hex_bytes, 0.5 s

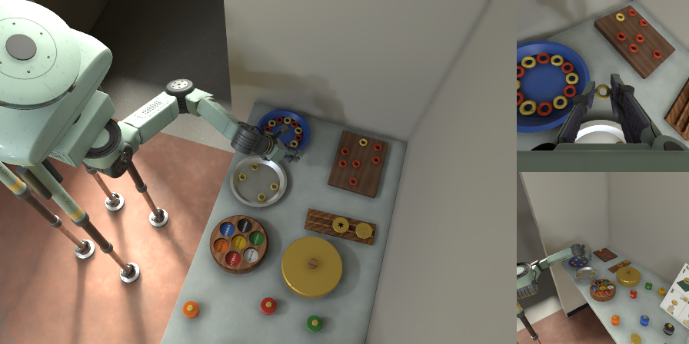R 129 1397 755, 65 73 22, 50 -19 -85, 25. Base. Camera 1473, 1 90 44, 100 -1 0

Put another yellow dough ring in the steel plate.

48D7726237B67A68B2CB0800800800
